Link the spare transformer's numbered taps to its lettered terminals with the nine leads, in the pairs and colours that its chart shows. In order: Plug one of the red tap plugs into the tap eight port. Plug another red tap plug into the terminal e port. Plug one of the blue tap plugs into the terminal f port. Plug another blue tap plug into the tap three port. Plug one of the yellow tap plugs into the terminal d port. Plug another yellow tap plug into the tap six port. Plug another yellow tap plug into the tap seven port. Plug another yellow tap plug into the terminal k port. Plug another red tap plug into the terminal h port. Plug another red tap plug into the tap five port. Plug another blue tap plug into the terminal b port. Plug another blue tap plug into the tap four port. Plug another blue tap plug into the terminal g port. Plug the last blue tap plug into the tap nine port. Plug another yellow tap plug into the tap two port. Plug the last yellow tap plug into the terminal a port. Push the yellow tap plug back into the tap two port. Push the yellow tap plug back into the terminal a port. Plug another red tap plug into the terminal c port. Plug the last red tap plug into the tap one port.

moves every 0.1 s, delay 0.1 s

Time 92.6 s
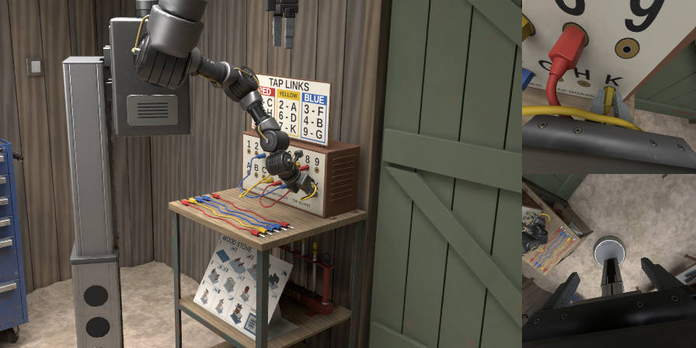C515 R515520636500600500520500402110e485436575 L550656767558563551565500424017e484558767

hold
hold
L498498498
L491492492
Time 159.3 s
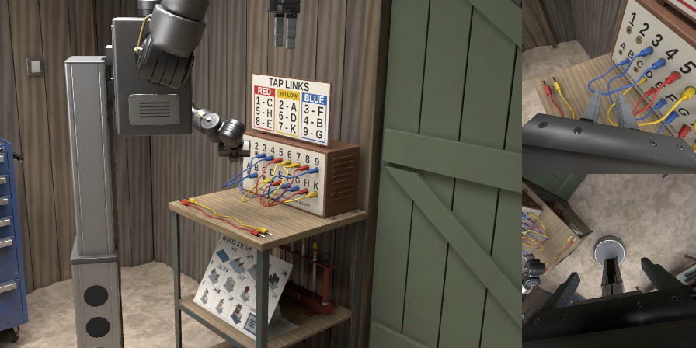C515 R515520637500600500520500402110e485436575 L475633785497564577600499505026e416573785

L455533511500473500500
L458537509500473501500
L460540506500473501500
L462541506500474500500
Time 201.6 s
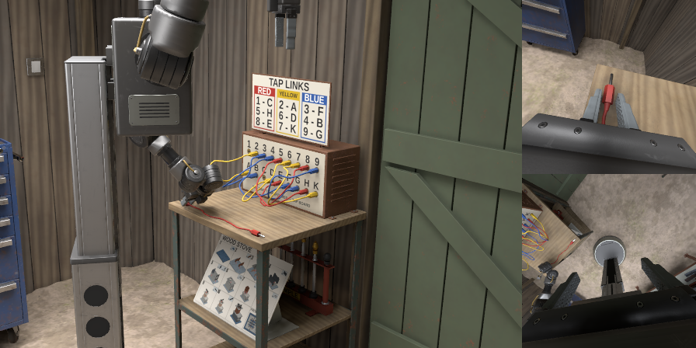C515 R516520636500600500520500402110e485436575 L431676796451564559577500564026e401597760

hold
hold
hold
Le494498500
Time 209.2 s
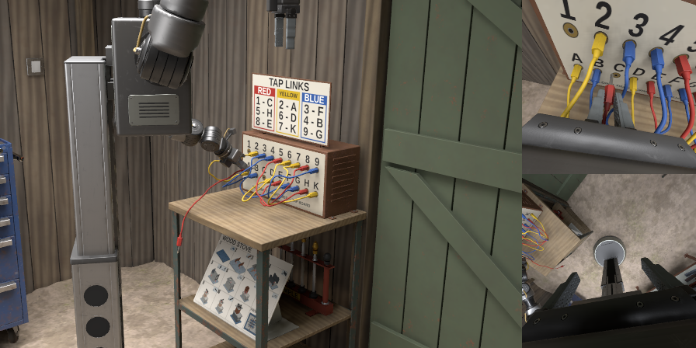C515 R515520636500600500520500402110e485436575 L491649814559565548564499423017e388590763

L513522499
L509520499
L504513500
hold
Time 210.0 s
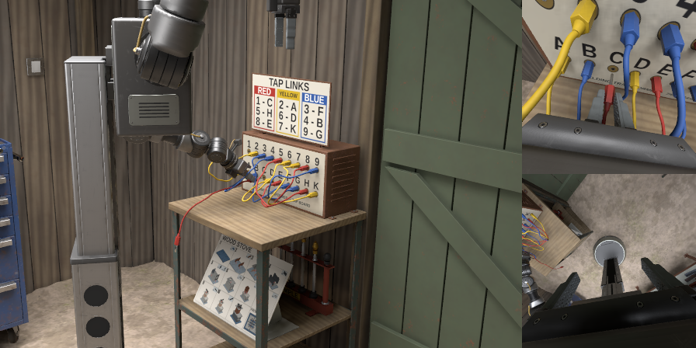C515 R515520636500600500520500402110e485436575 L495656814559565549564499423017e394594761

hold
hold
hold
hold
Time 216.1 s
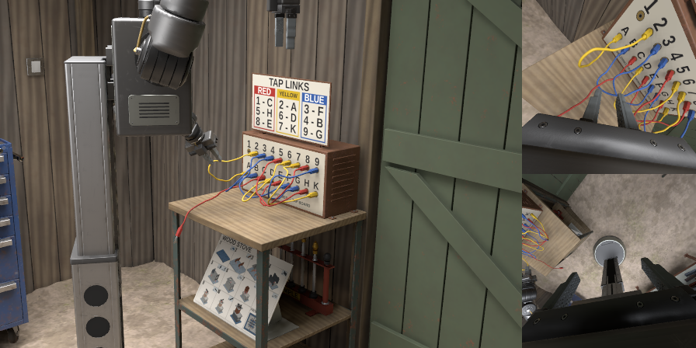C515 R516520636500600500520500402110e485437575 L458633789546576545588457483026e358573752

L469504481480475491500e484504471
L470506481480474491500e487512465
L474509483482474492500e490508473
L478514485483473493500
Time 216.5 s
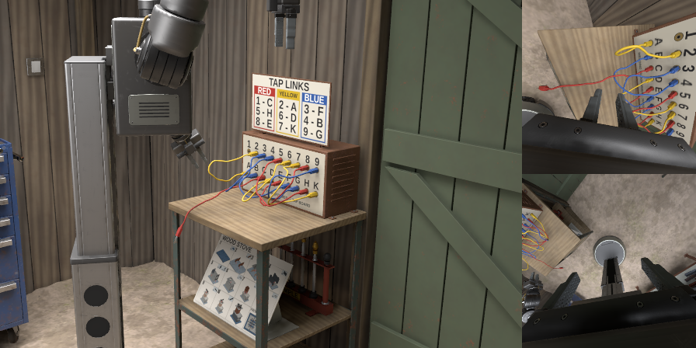C515 R515520636500600500520500402110e485437575 L445635782542582538580447527026e352575740

L482519489484472494500
L485523490485470495503
L487525491486470496500
L488525490486470496504
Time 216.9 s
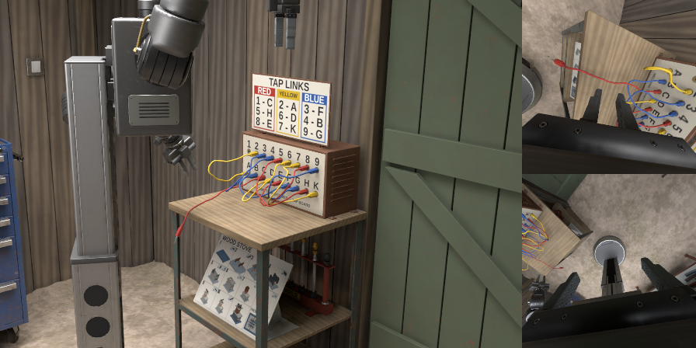C515 R515520636500600500520500402110e485436575 L438643777534587535556451567026e351577736

L488524490487471496500
L488524490487470496500
L488525490486470496500
L489525490486470496500
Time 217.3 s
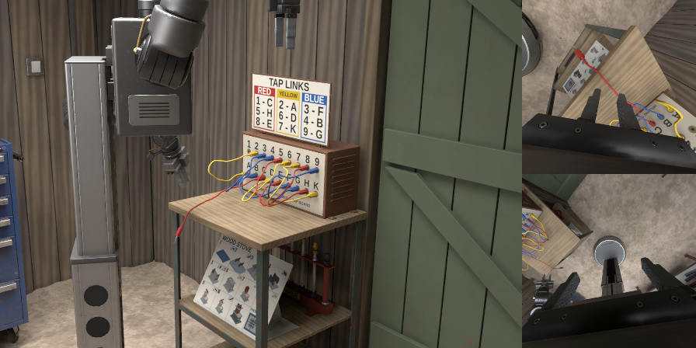C515 R515520636500600500520500402110e485436575 L433653773525592530520464591030e353581733

L490525490486470496503
L490524490486471496500
L490524490486471496500e507513490
L490525490487471496500
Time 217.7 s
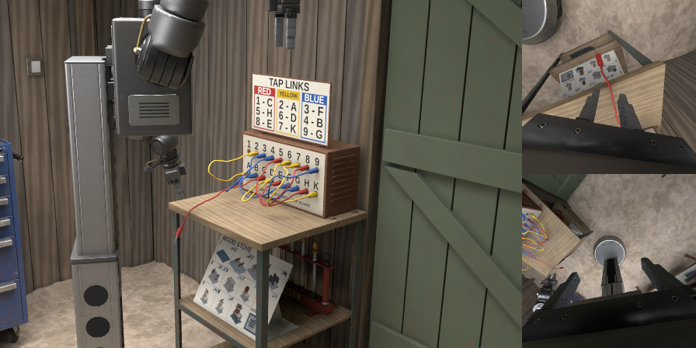C515 R516520636500600500520500402110e485436575 L429663769520596521478483596033e356586730

L493531492490477497500
L495536495493485498500
L497536497496492499500
L499529499
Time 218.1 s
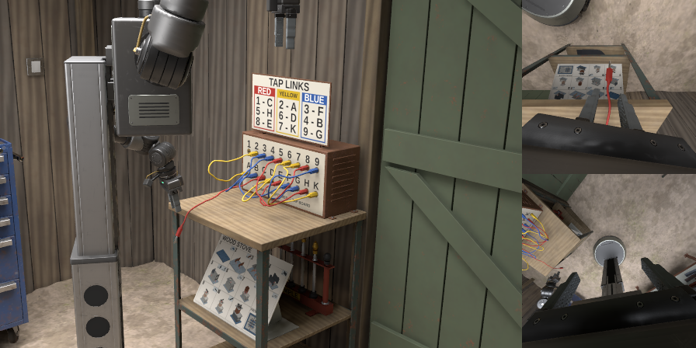C515 R515520636500600500520500402110e485436575 L426676766519597514451497587033e360592724

L500517500
L500507500
hold
hold
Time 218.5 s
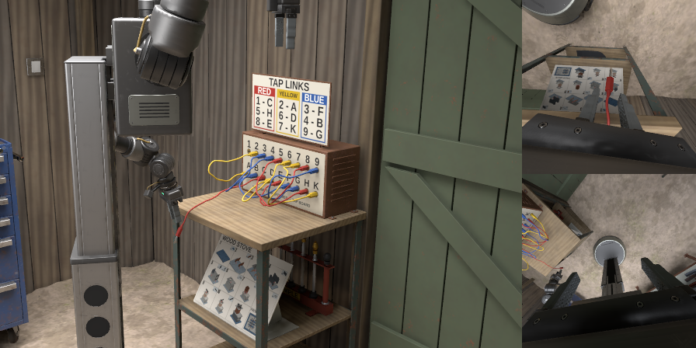C515 R516520636500600500520500402110e485436575 L426683766519597513450498587033e362594723

hold
hold
L499509500498499500497
L498518500496498500496
L500522501496497500500
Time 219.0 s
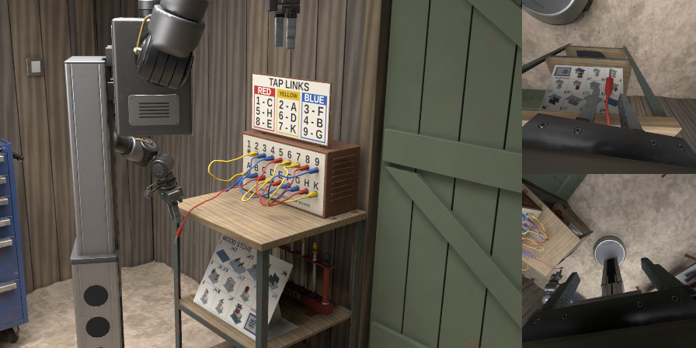C515 R515520636500600500520500402110e485436575 L425685766518598512449499586033e363595723

L503520502497498500500
L506517504498499500500
L507514504
L505508503
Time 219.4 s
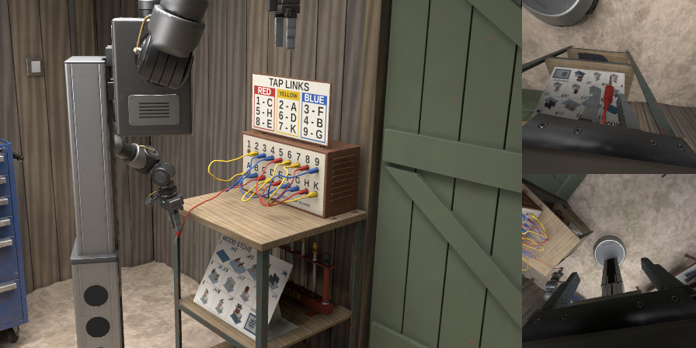C515 R515520636500600500520500402110e485436575 L427693767518598509447503585029e368599725

L502502501500500500471
hold
hold
L500500500
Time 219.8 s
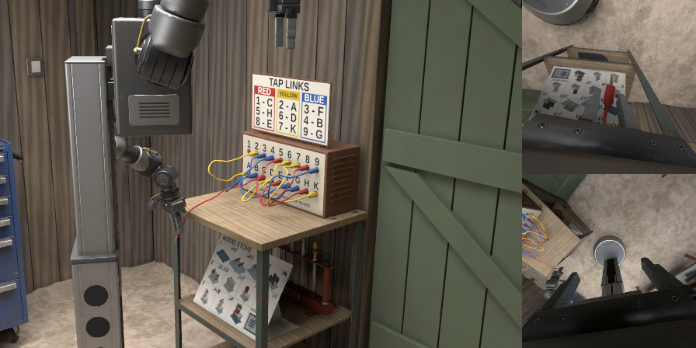C515 R515520636500600500520500402110e485436575 L428694768518598508447503585016e369599726

hold
hold
L500498500
L502486502
L504472503
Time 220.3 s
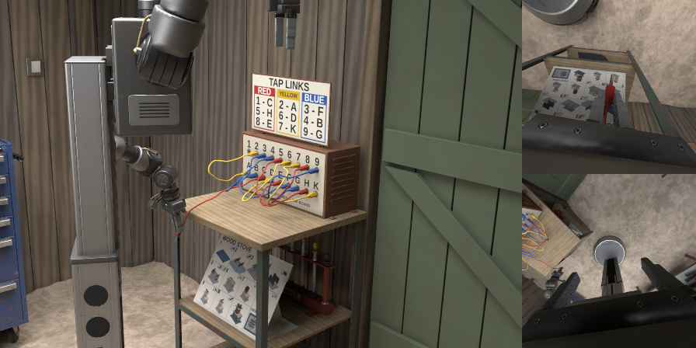C515 R516520636500600500520500402110e485437575 L428694768518598508447503585015e369599726

L505462505
L505459505501502500500
L506457508505507500500
L507457511509514500500
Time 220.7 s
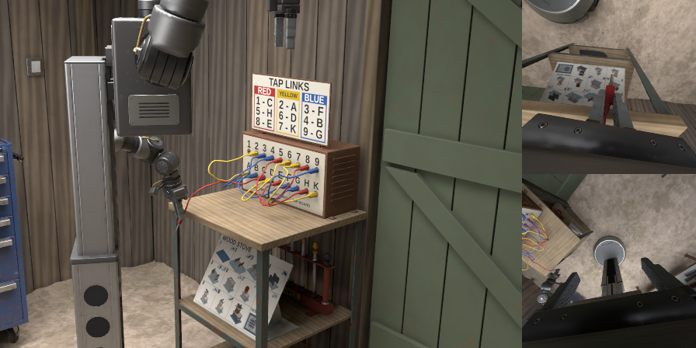C515 R515520636500600500520500402110e485436575 L430678770518598510449501586015e364594731

L507461513513521500500
L507466514516526501500
L508469515518528501500
L508469515518528500500e486489491
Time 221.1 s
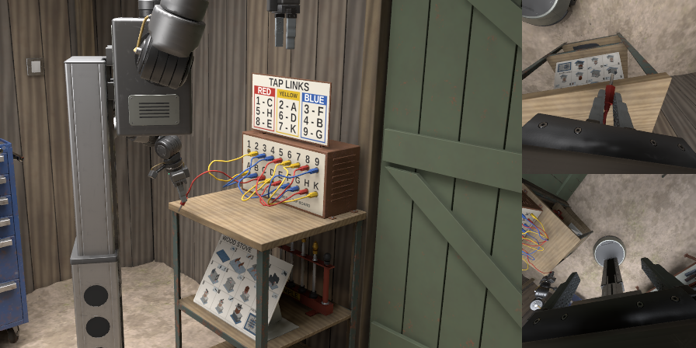C515 R515520636500600500520500402110e485436575 L433663775522595522477483596015e358587734

L507469515518528500500e486490488
L507469514519528500500e487489489
L508469515519528500500e487489492
L508469515519528500500
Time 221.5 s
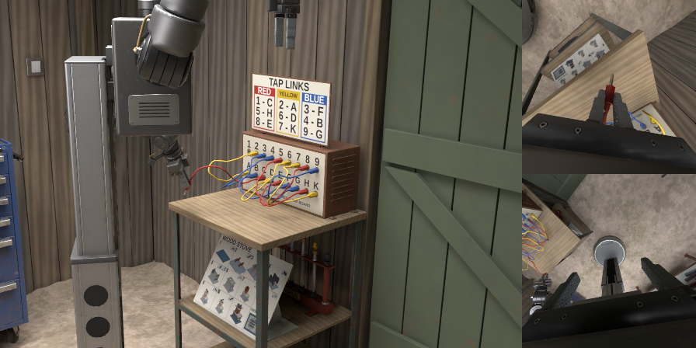C515 R515520636500600500520500402110e485437575 L436650781534588535516458590015e353582730

L509470515518528501500
L510470516519528503500
L512473518519527505500e500497504
L514477520519527507500e504505504
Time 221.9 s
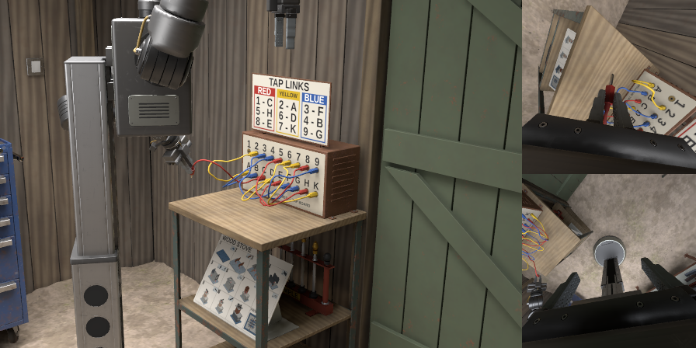C515 R515520636500600500520500402110e485437575 L440638787546579540548439564015e350578731

L515482521519525509500
L516485522520524511500
L516487523520523512500
L517488523520523513500
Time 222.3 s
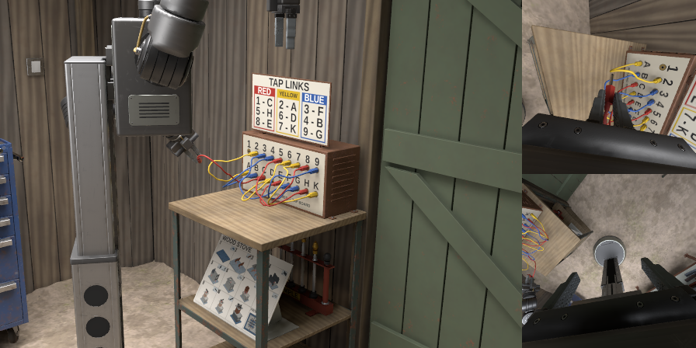C515 R515520636500600500520500402110e485436575 L446630796551574544572435524015e353579738

L517488523520523514500
L518488522521523514500
L518489522521523513500
L517489521520523513500
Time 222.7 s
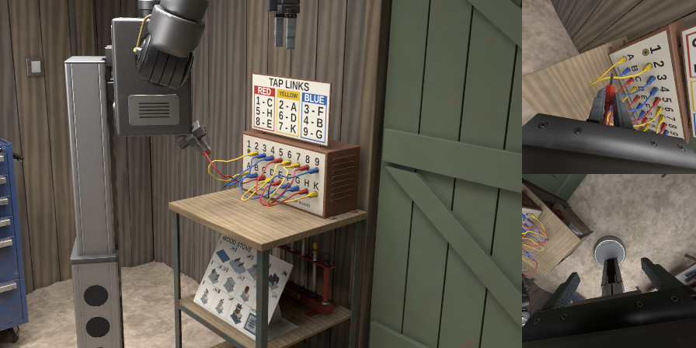C515 R515520636500600500520500402110e485437575 L453626806552570548584450481015e358577748

L517489521520523513500
L517489521520523513500
L518491521520522513500
L519493522519522513500
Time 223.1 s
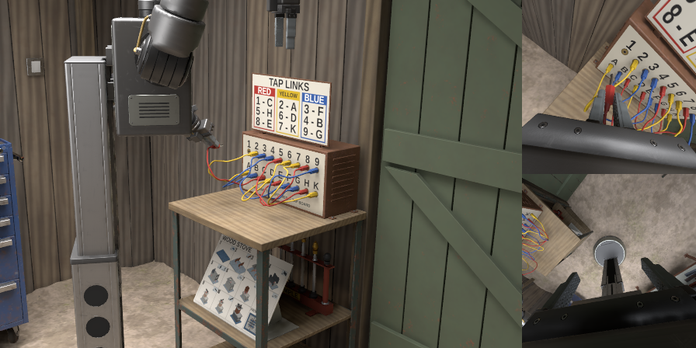C515 R515520636500600500520500402110e485436575 L460621814556566550579476443015e362574757

L523503524515517510500
L527513526511512507500
L527522524506506504500
L525525522
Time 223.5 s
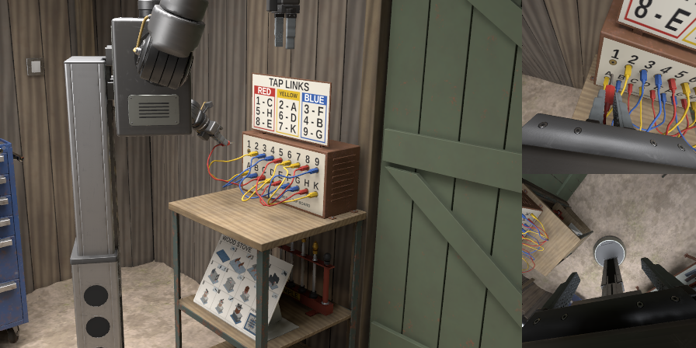C515 R515520636500600500520500402110e485436575 L470624824558564550566499425015e372575766

L522525519
R500500499 L519520516
L511512508
hold
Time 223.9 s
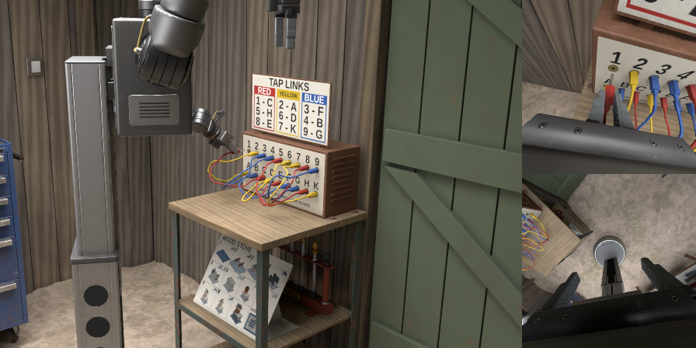C515 R516520636500600500520500402110e485436575 L479633832558564550565500424015e382579769

hold
hold
hold
hold
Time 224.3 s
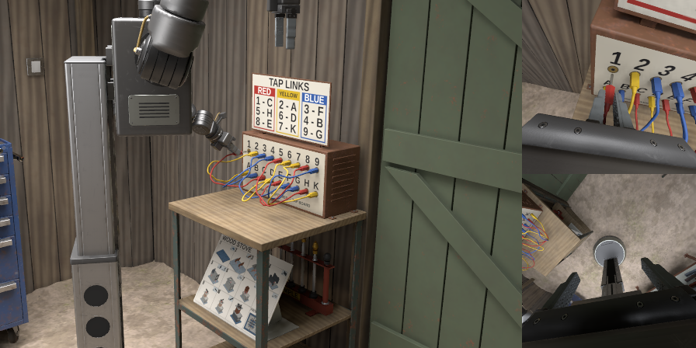C515 R515520636500600500520500402110e485437575 L479634832558564550565500424015e382579769

L502500502500501500500
L504501504
L506500506500501500500
L508499507
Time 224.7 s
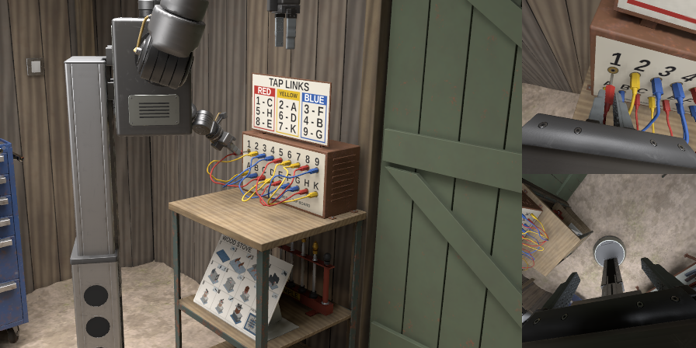C515 R516520636500600500520500402110e485437575 L480634833559564550565500424015e383579770

L511499509
L513500510
L514500511e516504506
L514500512501500499500
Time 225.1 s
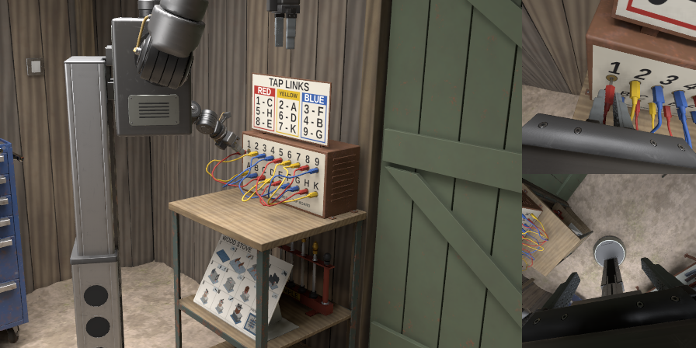C515 R515520636500600500520500402110e485437575 L484634837559564549564500423015e389579773

L515500513
L518499516
L519499516
L514499512502500498500
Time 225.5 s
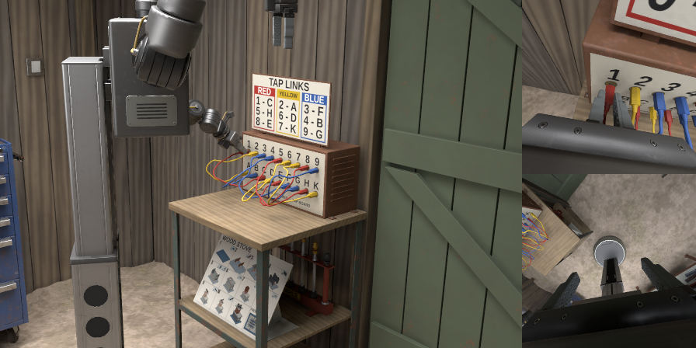C515 R514519635500600500520500402110e485437575 L487634839558565549564500423016e393579775

R504501503
L511499510
L510499509
L505499504
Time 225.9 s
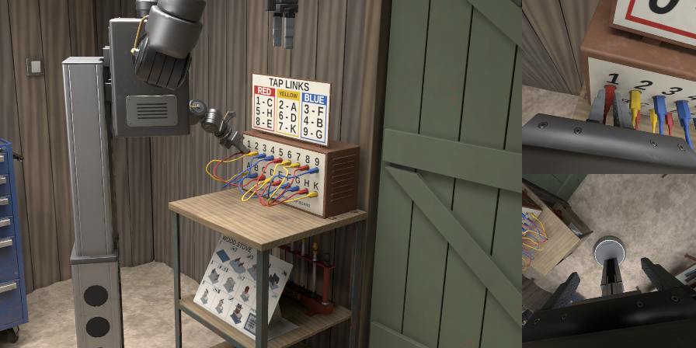C515 R514519635500600500520500402110e485437574 L487634839558565549564500423015e393579775

L500499499501500498511
L499499498
L498500498
R498500498
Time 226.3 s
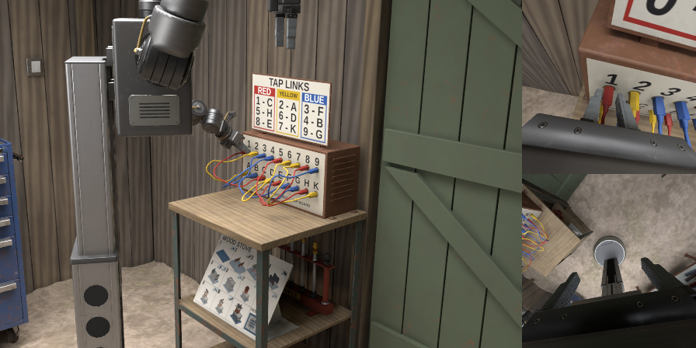C515 R516520636500600500519500402110e485437574 L488634839559564549564500423026e391579774

L495497498500500500500
R499500501 L490491494
L484484488
L478477481
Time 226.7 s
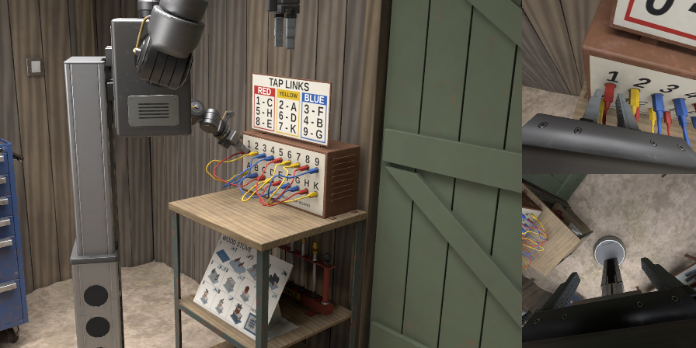C515 R515520636500600500520500402110e485437575 L484631837558564549565500424026e386577773

L476472477e468489488
L473468475
L473469475
R500500499 L477475479
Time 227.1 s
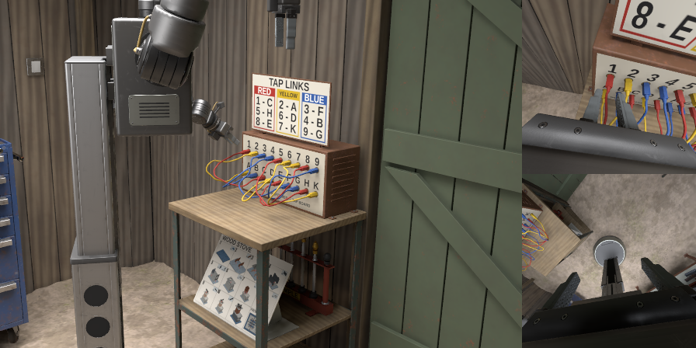C515 R515520636500600500520500402110e485437575 L474620828558564550565500424026e373572768

L483481484
L491490492
L497497497
hold
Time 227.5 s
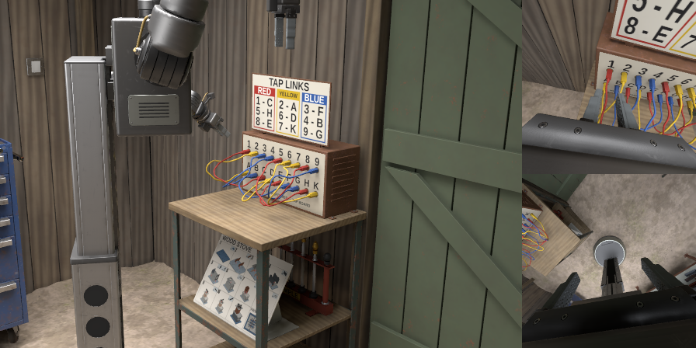C515 R515520636500600500520500402110e485437575 L468613823558564550565500424026e367569766

hold
hold
hold
hold
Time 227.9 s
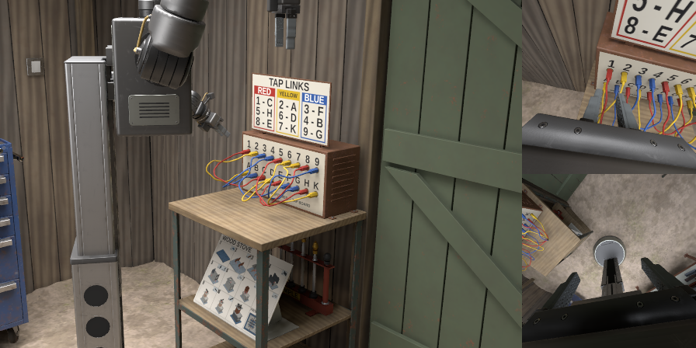C515 R516520636500600500520500402110e485437575 L468614823558564549565500424026e367569766

hold
hold
hold
hold
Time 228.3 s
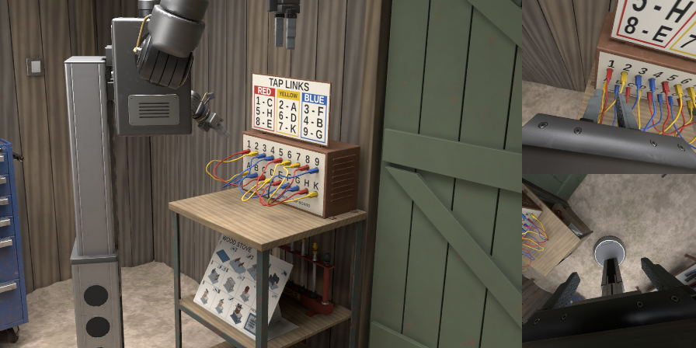C515 R516520636500600500520500402110e485437575 L468614823558564549565500424026e367569766

done
